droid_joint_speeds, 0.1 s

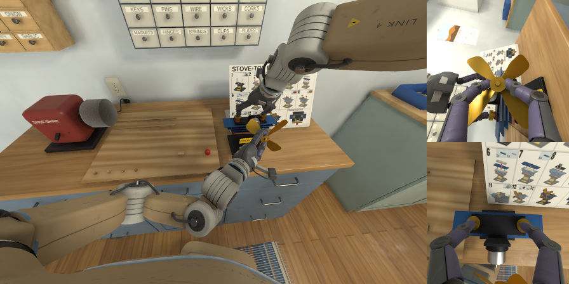R joints 124 -4 -127 72 -46 18 -114, 559 -44 177, 46 16 -87, 30 -95 -1, 82, tips 0 -50 146, 0 49 146. L joints 38 0 -86 107 61 -46 14, 444 -88 162, 87 -49 -8, -17 -13 -98, 21, tips 0 19 145, 0 -19 146. Torso joints 515. Base. Head 11 47. Camera 96 15 490, 68 13 -73, 18 -98 0

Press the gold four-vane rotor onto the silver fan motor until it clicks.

[0.01, 0.00, 0.00, 0.00, 0.00, 0.01, 0.00, 0.26, 0.000, 0.000, 0.000, 0.000, 0.000, 0.000, 0.11, -0.19, -0.24, -0.53, 0.16, 0.43, -0.29, 0.95, 0.000, 0.000, 0.000, 0.000, 0.000, 0.000, -0.004, 0.000, 0.000, 0.00, 0.00, 0.00]
